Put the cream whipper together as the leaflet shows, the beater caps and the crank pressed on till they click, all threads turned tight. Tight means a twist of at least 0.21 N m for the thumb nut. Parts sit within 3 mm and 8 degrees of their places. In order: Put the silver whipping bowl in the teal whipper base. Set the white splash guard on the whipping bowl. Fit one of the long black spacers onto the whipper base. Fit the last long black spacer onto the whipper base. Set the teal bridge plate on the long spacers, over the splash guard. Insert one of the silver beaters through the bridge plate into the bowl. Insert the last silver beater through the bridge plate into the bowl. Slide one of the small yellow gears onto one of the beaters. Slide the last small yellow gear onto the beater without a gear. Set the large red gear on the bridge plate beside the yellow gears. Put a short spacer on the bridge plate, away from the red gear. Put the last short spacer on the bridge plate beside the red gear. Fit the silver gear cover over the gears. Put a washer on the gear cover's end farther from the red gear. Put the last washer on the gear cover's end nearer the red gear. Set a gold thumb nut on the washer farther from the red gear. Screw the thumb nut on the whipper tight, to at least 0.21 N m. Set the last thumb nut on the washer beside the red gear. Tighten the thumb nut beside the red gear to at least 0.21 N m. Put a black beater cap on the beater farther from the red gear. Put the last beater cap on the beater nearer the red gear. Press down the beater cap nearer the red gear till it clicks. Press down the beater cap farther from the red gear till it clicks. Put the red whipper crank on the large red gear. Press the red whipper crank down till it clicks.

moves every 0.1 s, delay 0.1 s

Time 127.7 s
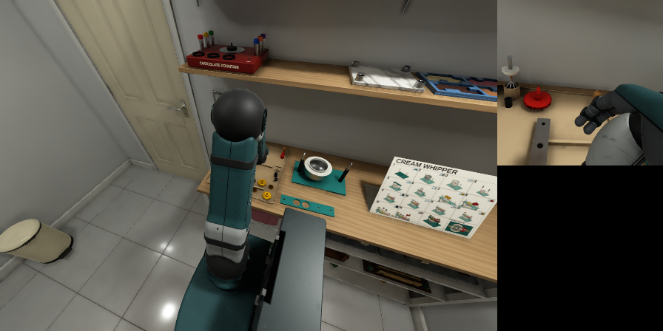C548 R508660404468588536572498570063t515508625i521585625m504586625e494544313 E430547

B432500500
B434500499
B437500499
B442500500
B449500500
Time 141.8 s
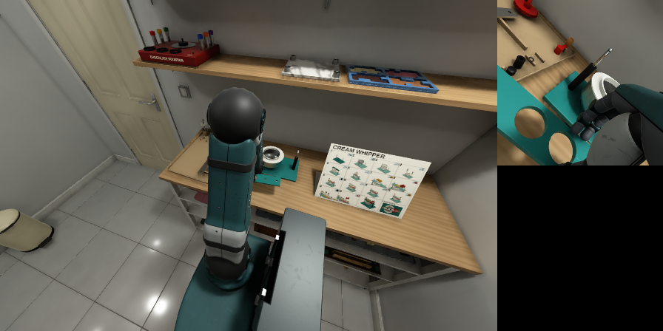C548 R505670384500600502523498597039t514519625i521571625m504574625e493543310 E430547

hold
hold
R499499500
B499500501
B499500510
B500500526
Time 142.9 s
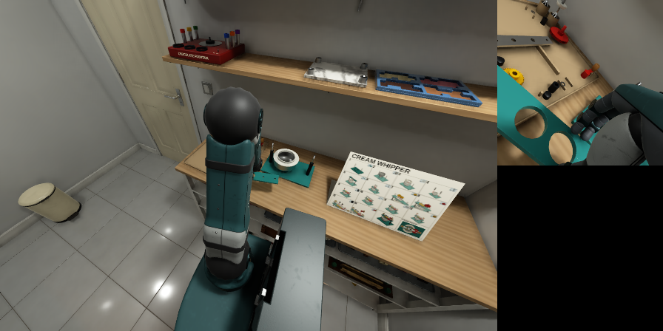C548 R504669385500600502522498598039t514519625i521571625m504574625e492542309 E430547

B500500543
B500500526
R501499500 B497500510
R501499500 B487500501
B476500498
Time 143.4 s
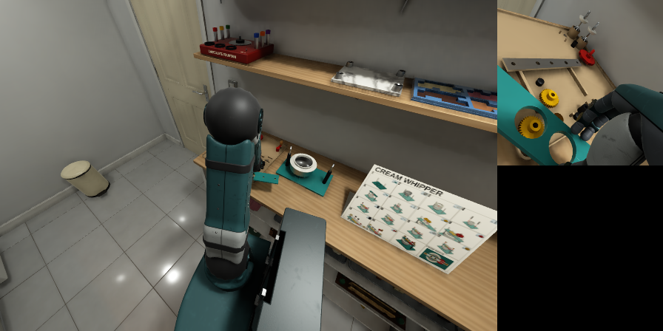C548 R504669385500600502522498598039t514519625i521571625m504574625e492542309 E430547

B472500499
B480500499
B492500495
B500500482
R499499500 B501500464
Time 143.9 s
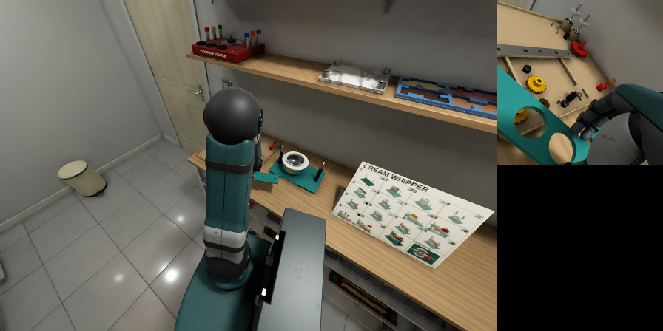C548 R503669385500600502522498598039t514519625i521571625m504574625e491542310 E430547

B500500448
R502499500 B500500440
R500499500 B500500440
R500499500 B500500447
B500500462
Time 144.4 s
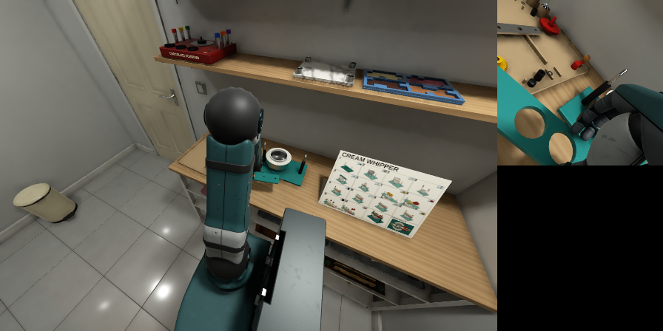C548 R504669385500600502522498598039t514519625i521571625m504574625e492542309 E430547

R500499500 B500500480
hold
R499499500
hold
hold
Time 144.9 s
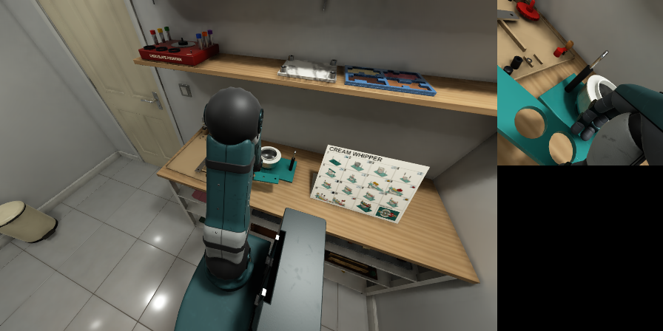C548 R504669385500600502522498598039t514519625i521571625m504574625e492542309 E430547

R505495506500501500500 B500500500
R510491514500502500500
R516487522500503500500
R520484526500503500500
R522481528500503500500
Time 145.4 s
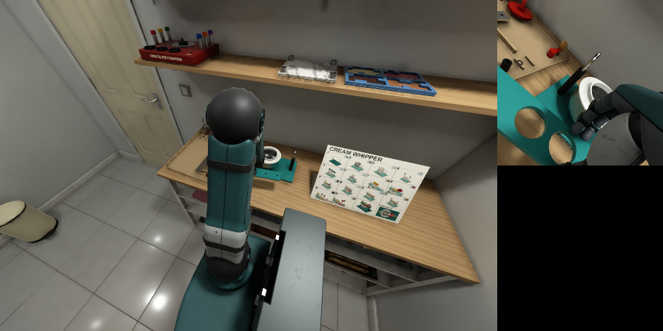C548 R508666390500600502524499597039t514519625i521571625m504574625e493543310 E430547

R523480530500503500500
R523481530501503500500
R524481530501503499500
R524481530500503499500
R523481530500502500500
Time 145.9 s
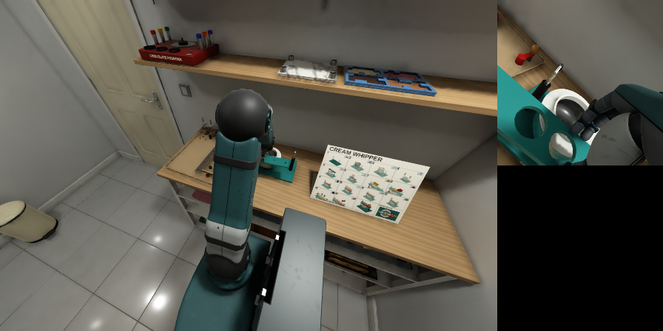C548 R520657406500600502530498595039t514519625i521571625m504574625e496545314 E430547

R522481530501502500500
R522482529501502500500
R521485526501502500500
R518489523
R513499516500501500500
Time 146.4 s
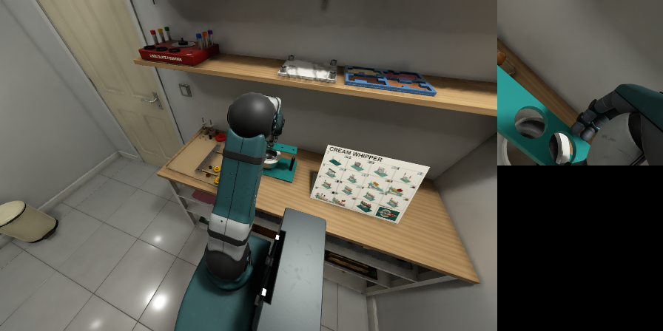C548 R531648422500600501534499594039t514519625i521571625m504574625e500550321 E430547

R508508509500501500500
R504508504
hold
hold
hold
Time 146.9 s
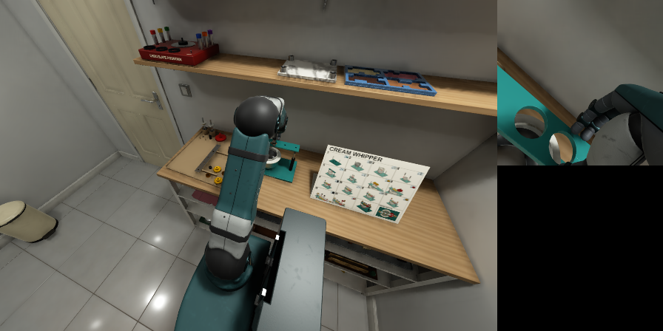C548 R535649427500600501535499594039t514519625i521571625m504574625e502554326 E430547

hold
R501499500501502501500
R502499500501503502500
R502501499
R501504499
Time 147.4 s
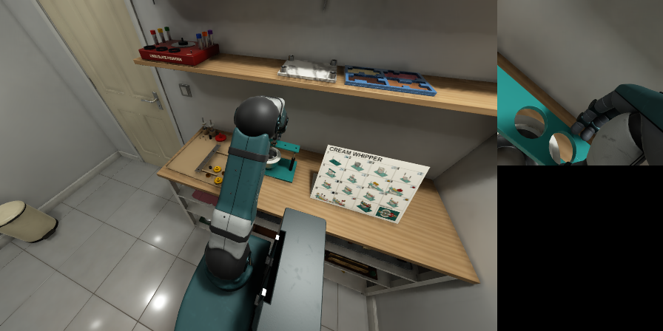C548 R536649427498600503538498593039t514519625i521571625m504574625e503553326 E430547

R500505500
R500504500
R500504500
R500504500
R500504500
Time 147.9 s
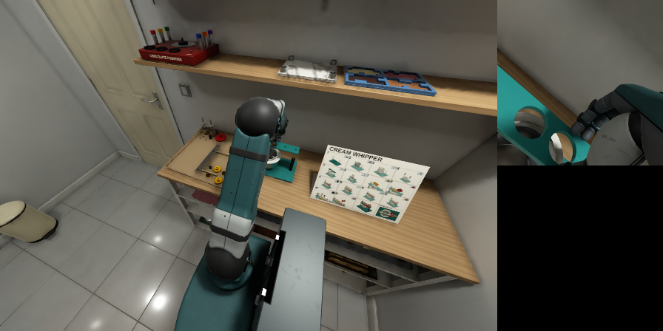C548 R536652427498600502538498593039t514519625i521571625m504574625e503554327 E430547

R500505499
R500505499
R499504500
R499504500
R500504500
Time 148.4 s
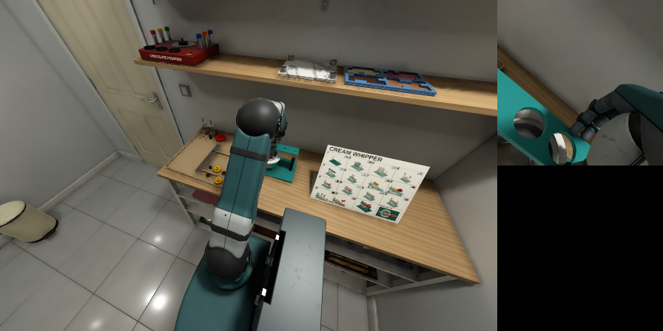C548 R536655427498600502538498593039t514519625i522571625m504574625e504555328 E430547

R500504500
R500504500
R499505499
R499505499
R500505500
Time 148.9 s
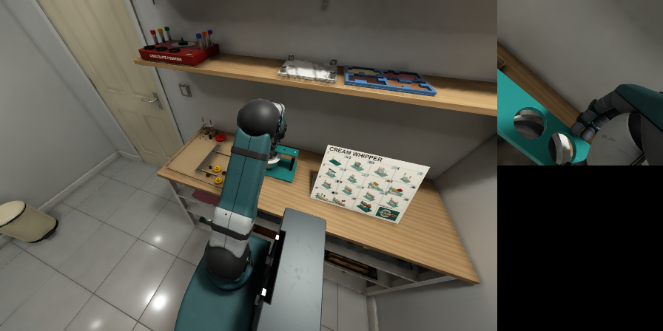C548 R536658427498600502538498593039t514519625i522571625m504574625e504556329 E430547

R500504500
R500504500
R500504500
hold
R500500500
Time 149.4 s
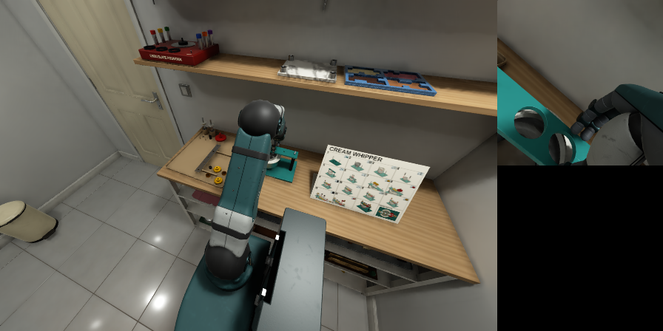C548 R536661427498600502538498593039t514519625i522571625m504574626e504558330 E430547

hold
hold
R499505500
R499512500
R500514500
R500512499
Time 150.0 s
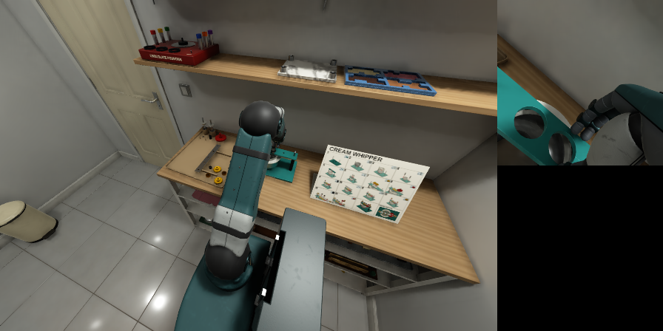C548 R536665427498600502538498593039t515519625i522571625m504574626e505559332 E430547

R500506499
hold
hold
R499500500t503526493m500490497
Rt502517496i499492498m500495498
Rt501501499i499505500m500505499
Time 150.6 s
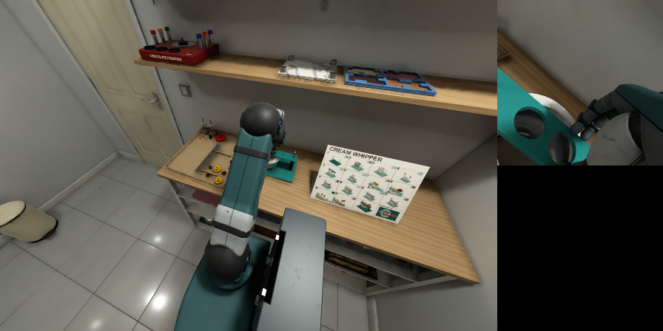C548 R536668427498600502538498593039t514519625i522571625m504574626e505560333 E430547

Rt501489500i500514500m500512500
Rt501486500i500516500m500512500
Ri500511500
R500500500t500495500m500503500
hold
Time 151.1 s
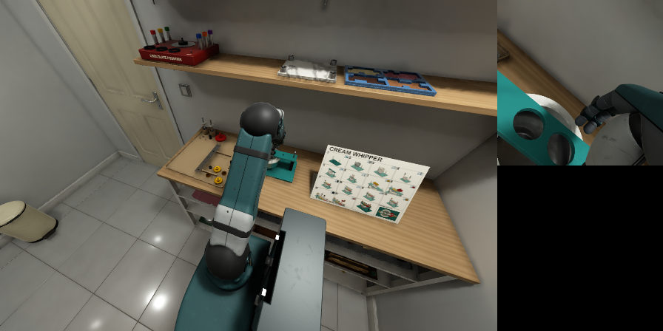C548 R536667427498600503538498593065t515507624i521587625m504587625e505560333 E430547

R500498500
R500491500
R500484500
R500479500
R500479499
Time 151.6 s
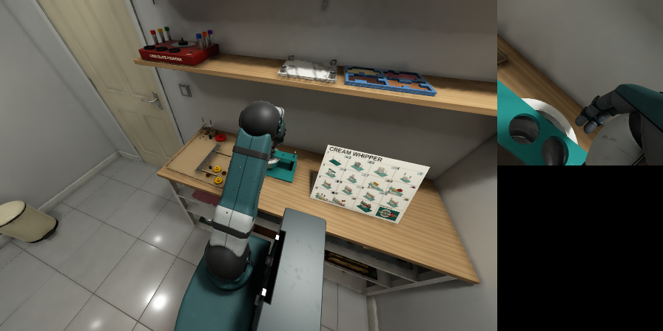C548 R536663427498600503538498593066t515506624i521587625m504587625e505559332 E430547

R500487500
R500495500
hold
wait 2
Rt500498500i500503500m500494499
Rt500492501i498509501m500478490
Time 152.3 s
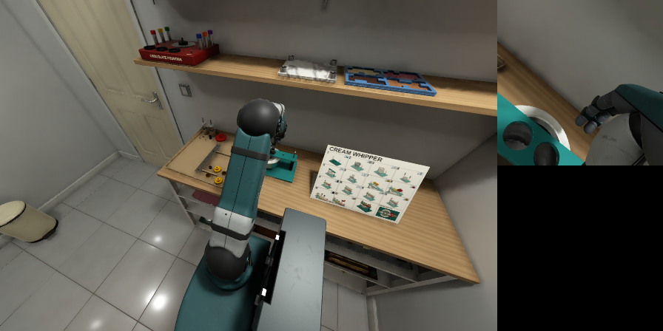C548 R536658427498600502538498593066t515506624i521587625m504587625e504556329 E430547

Rt500486500i496514500m501464472
Rt500485499i495513499m502465460
Rt500489498i496509498m502479462
hold
Rm500499491
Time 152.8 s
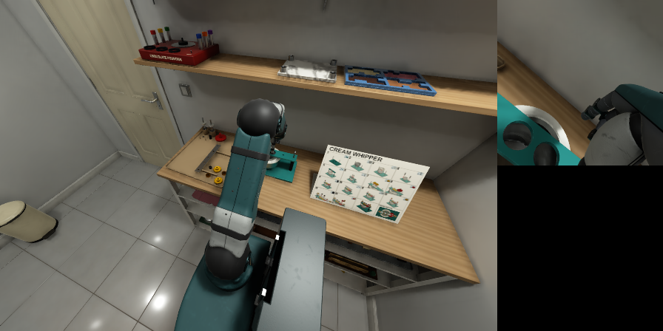C548 R536658427498600502538498593069t515490624i516604624m506545585e504556329 E430547

Rm500500496
R498499498t500505501i500495501
R486496490500499500500t500516501i500489501
R473492481500497500500t500516501i500487501
R462488474500495500500t500513500i500487500
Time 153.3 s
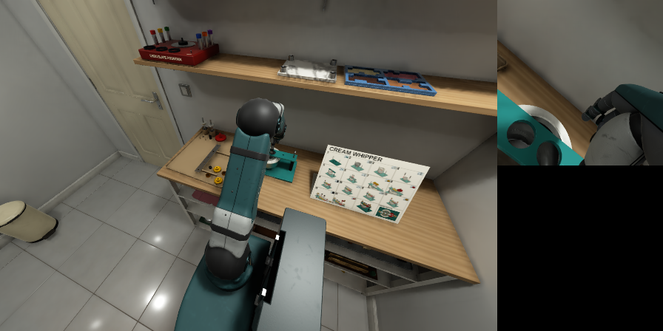C548 R533658425498600502537498593063t515494624i515599625m506544574e503555327 E430547

R456487471500494500500t500512500i500487500
R455487470499493500500t500514500i500488500
R453488470499492500500t500513500i500488500
R450491472499491500500t500511500i500488500
R448494474499491501500t500509500i500488500
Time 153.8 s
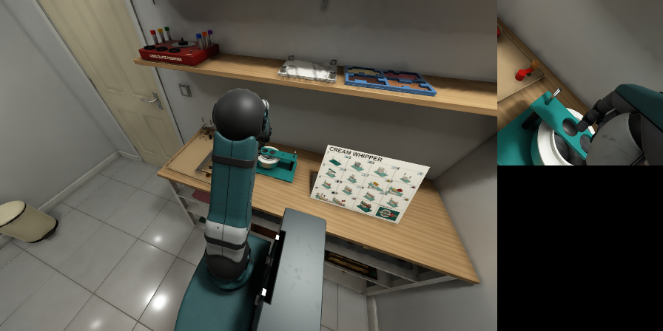C548 R512651410498600503526498597030t515516624i515579625m506544574e493544313 E430547

R447496475499490501500t500508500i500495500
R447497476499489500500t500502500i500495500
R446497476499488500500t500503500
R445497476500488501500t500505499i500493499m500500499
R445497476500487501500t500502500i500498500m501500500
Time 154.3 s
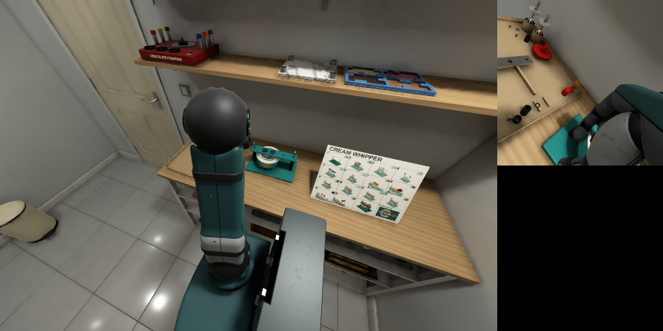C548 R485649397498600502507498600016t515525625i516568626m506544574e485539300 E430547

R444497476499486500500t501508498i501491498m500500499
R445497476499486500500t500499500i500502500m500500501
R445497474499486501500
R446496472500486501500i499505501
R447495469500486501500
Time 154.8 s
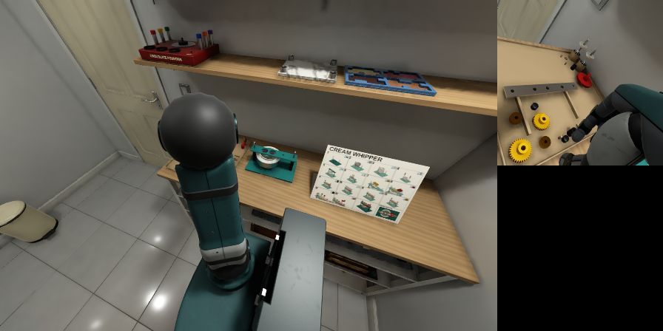C548 R458647384498600501482499598010t516529624i516564625m506543574e482537291 E430547

R449495466499485501500
R451493464499485501500
R453492461499485501500
R455492459499485501500
R457492457500484501500
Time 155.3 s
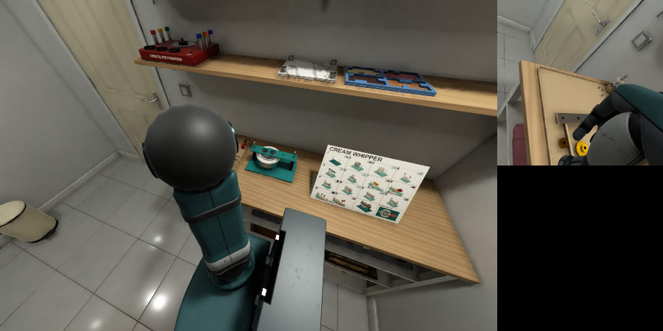C548 R434644366498600501457498590013t515527624i515566625m506544575e482536281 E430547

R459491455500484501500
R461490453499484500500
R463489452499484500500
R464489451499484501500
R466489449499483501500
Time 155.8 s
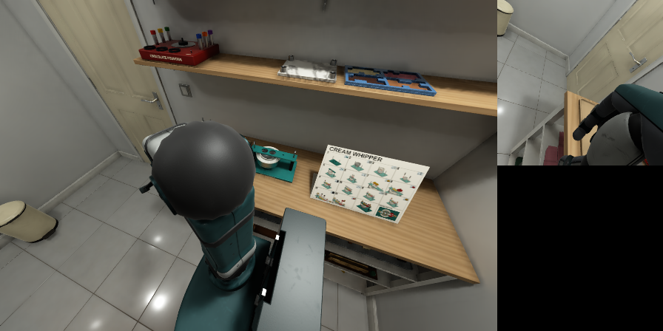C548 R415639344498600500433498574013t515527624i515566625m506544575e488536273 E430547

R468488447499483500500
R470488447499483500500
R472487446499483501500
R473487445499483501500
R475487444499483500500
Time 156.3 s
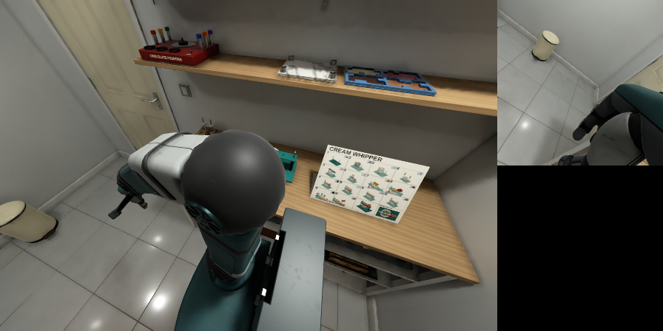C548 R401633318498600499413498550013t515527624i515566625m506544575e495536271 E430547

R476487443499483500500
R477486443499483500500
R479486442499483500500
R480487442499484500500
R480487442499484500500
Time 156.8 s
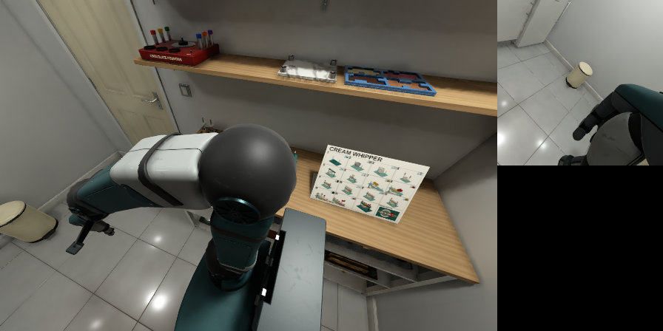C548 R389626291499600499402499521013t515527624i515566625m506544575e497536274 E430547

R480486442499485500500
R480486442499485501500
R480486442499486501500
R481487442499487500500
R482487442499487500500
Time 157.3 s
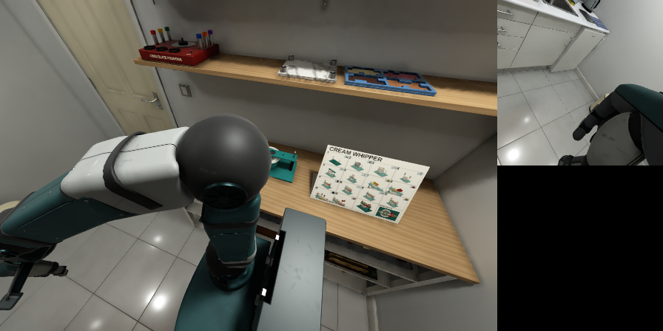C548 R379619263499600498400499493013t515527624i515566625m506544575e490536277 E430547

R482487442499488500500
R483489442499488500500
R486494442499488500500
R494507444499489500500
R504520449499490501500
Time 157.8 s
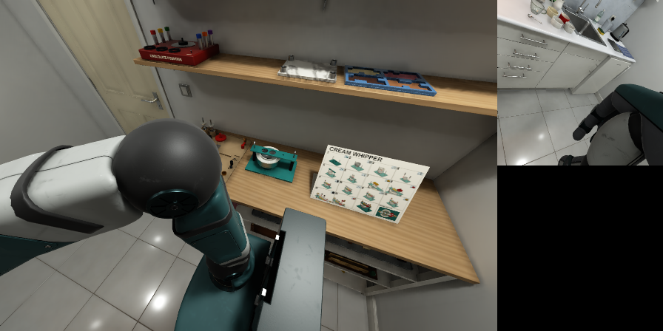C548 R370614235500600498404500471013t515527624i515566625m506544575e477536274 E430547

R514533460499491501500
R522542471499492501500
R526547480499494500500
R528548484499494500500
R528549485500494500500
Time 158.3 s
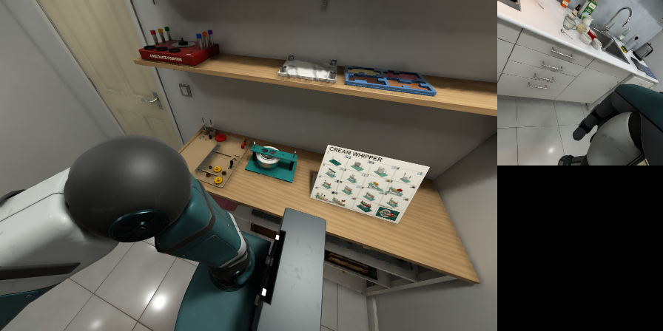C548 R377632217500600497410499457013t515527624i515566625m506544575e470537269 E430547

R527548486500494500500
R527547487500494500500
R527546487500494500500
R525542488499495500500
R522537490499496500500
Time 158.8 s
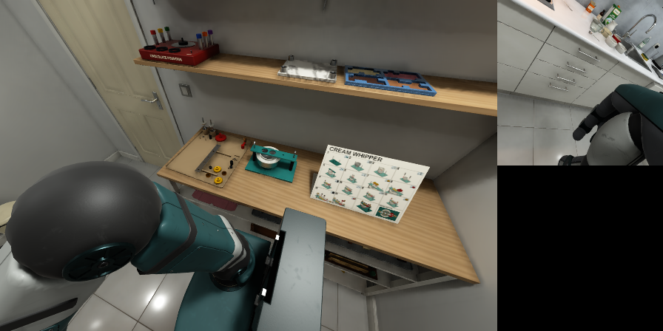C548 R392658210500600498415499447013t515527624i515566625m506544575e463539262 E430547

R518530492500496499500
R515524493500496499500
R509514495
hold
hold
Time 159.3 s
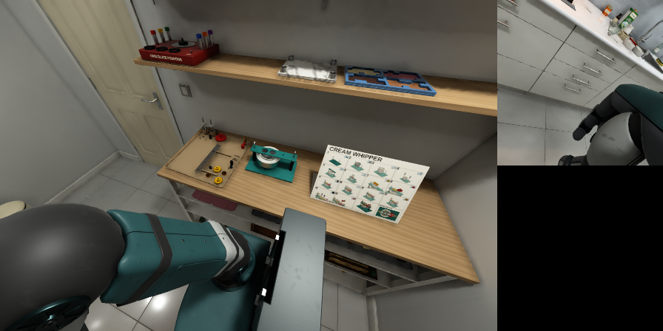C548 R400672206501600498419499442013t515527624i515566625m506544575e456544254 E430547

hold
hold
B504500500
B511500500
B520500500
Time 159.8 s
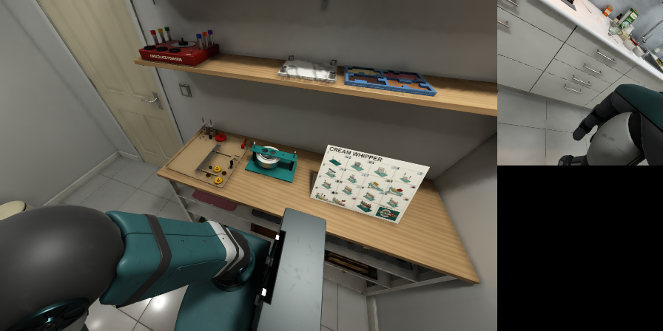C548 R400672206501600497419499442013t515527624i515566625m506544575e455544254 E430547

R498501501500500500500 B527500499
B534500499
B542500499
B549500500
B554500500
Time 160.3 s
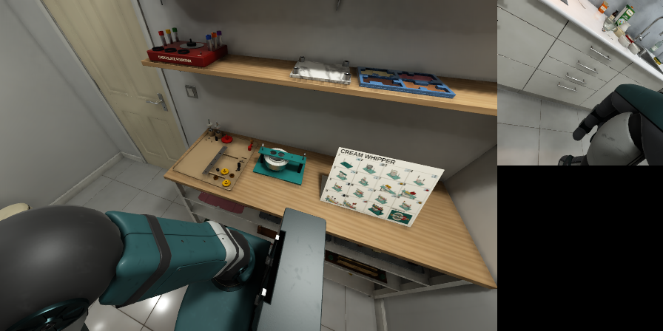C548 R400672206501600497419499441013t515527624i515566625m506544575e455544254 E430547

B559500499
B564500499
B567500499
B570500499
B571500499
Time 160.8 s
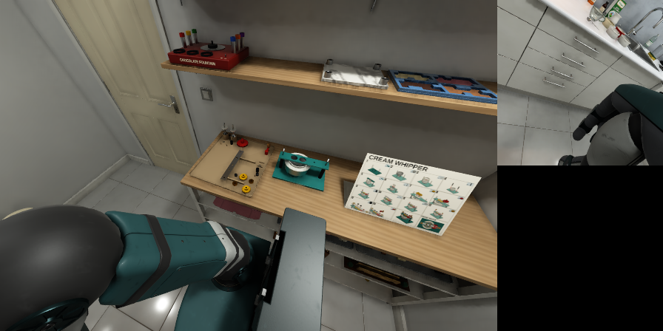C548 R400672206501600497419499441013t515527624i515566625m506544575e456544254 E430547

B572500499
B571500499
B571500499
B569500500
B566500499
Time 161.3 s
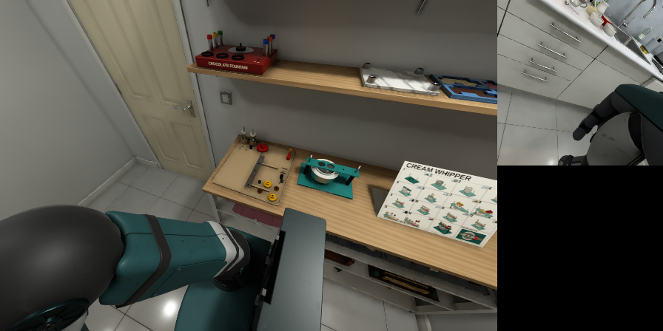C548 R400672206501600497419499442013t515527624i515566625m506544575e456544254 E430547

B562500499
B557500499
B552500500
B546500500
B540500500
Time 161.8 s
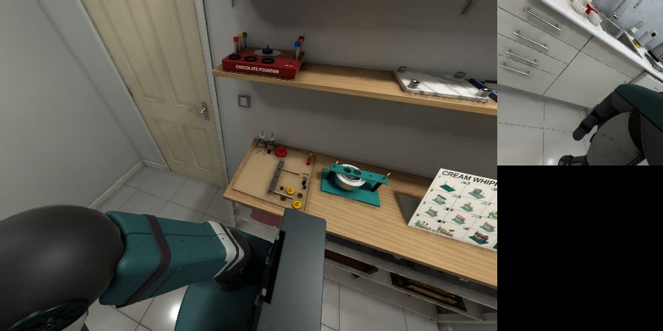C548 R400673206501600497419499442013t515527624i515566625m506544575e456544254 E430547

B532500499
B524500499
B516500500
B509500500
B502500499
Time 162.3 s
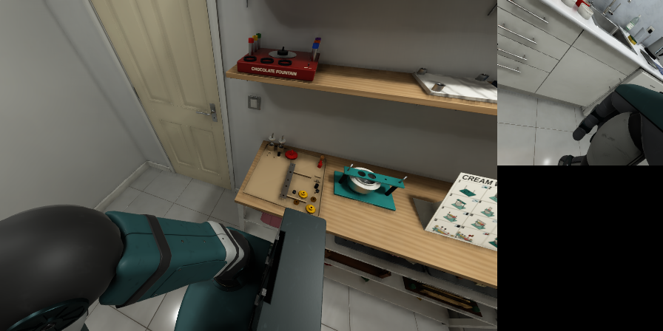C548 R400673206501600497419499442013t515527624i515566625m506544575e456544254 E430547

B500500496
B499500492
B500500487
B500500482
B500500477
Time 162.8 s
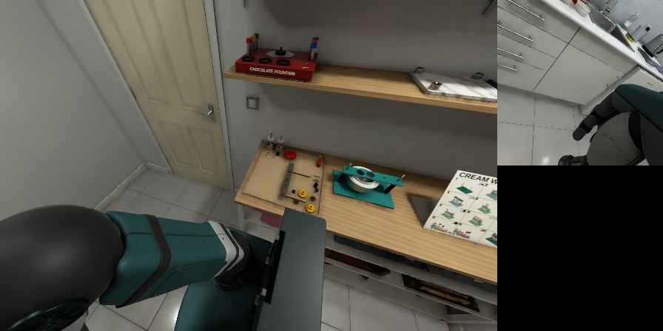C548 R400672206501600497419499442013t515527624i515566625m506544575e456544254 E430547

B500500473
B500500470
B500500466
B500500461
R500500501 B500500457
